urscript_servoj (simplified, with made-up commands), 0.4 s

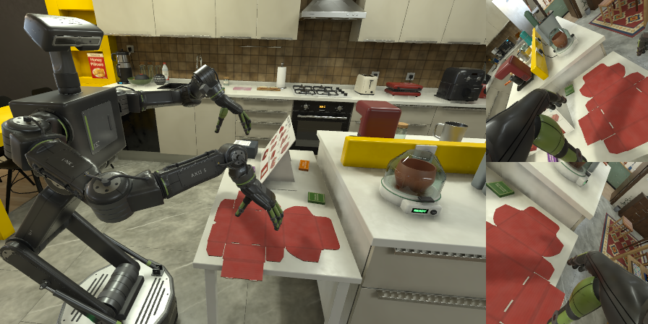R joints 74 28 -67 69 55 -76 41, 642 -171 911, -15 5 -99, 99 -4 -15, 96, tips 15 -12 123, 21 106 124, 4 106 125, -13 107 122, -28 104 102. L joints 88 37 -64 104 60 -97 58, 533 140 1077, 0 0 -100, -100 0 0, 96, tips 15 12 123, 21 -106 124, 4 -106 125, -13 -107 122, -28 -104 102. Torso joints 394. Base. Camera 630 -802 1394, -5 90 -43, 100 7 2
right: servoj([1.2995, 0.4851, -1.1752, 1.2037, 0.9581, -1.3190, 0.7152])
right: rq_move(0)
right: set_thumb([0.015, -0.012, 0.123])
right: set_index([0.021, 0.106, 0.124])
right: set_middle([0.004, 0.106, 0.125])
right: set_ring([-0.013, 0.107, 0.122])
right: set_little([-0.028, 0.104, 0.102])
left: servoj([1.5391, 0.6383, -1.1242, 1.8101, 1.0552, -1.6907, 1.0188])
left: rq_move(0)
left: set_thumb([0.015, 0.012, 0.123])
left: set_index([0.021, -0.106, 0.124])
left: set_middle([0.004, -0.106, 0.125])
left: set_ring([-0.013, -0.107, 0.122])
left: set_little([-0.028, -0.104, 0.102])
set_torso([0.394])
set_base([0.000, 0.000, 0.0000])

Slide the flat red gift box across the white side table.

right: servoj([1.3199, 0.4634, -1.2044, 1.1876, 0.9358, -1.3246, 0.7140])
